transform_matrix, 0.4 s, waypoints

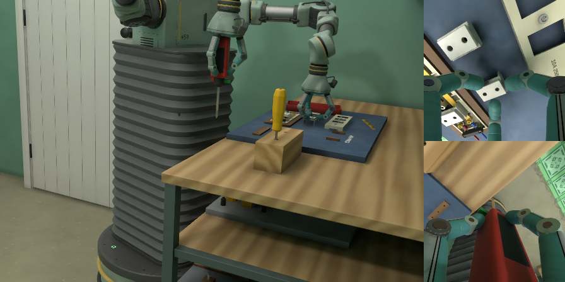R 470 -253 1017, -5 -4 -100, -78 -62 6, 37, tips 0 -23 144, 25 12 146, -27 11 146. L 500 181 835, -2 -1 -100, 93 36 -2, 33, tips 0 24 132, 22 -11 132, -22 -12 132. Base. Camera 1322 -1196 1180, -65 71 -27, 72 69 6
right matrix: 0.626 -0.778 -0.046 0.470 -0.780 -0.625 -0.043 -0.253 0.004 0.063 -0.998 1.017; gripper: 0.037; thumb: 0.000 -0.023 0.144; index: 0.025 0.012 0.146; middle: -0.027 0.011 0.146
left matrix: -0.364 0.931 -0.018 0.500 0.931 0.364 -0.006 0.181 0.001 -0.019 -1.000 0.835; gripper: 0.033; thumb: 0.000 0.024 0.132; index: 0.022 -0.011 0.132; middle: -0.022 -0.012 0.132
base: 0.000 0.000 0.000

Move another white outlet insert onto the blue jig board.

right matrix: 0.626 -0.778 -0.046 0.470 -0.780 -0.625 -0.043 -0.253 0.005 0.063 -0.998 1.018; gripper: 0.022; thumb: 0.000 0.002 0.131; index: -0.011 -0.005 0.122; middle: 0.012 -0.007 0.121
left matrix: -0.364 0.931 -0.019 0.500 0.931 0.364 -0.005 0.181 0.002 -0.019 -1.000 0.842; gripper: 0.034; thumb: 0.000 0.025 0.133; index: 0.022 -0.013 0.132; middle: -0.022 -0.013 0.132
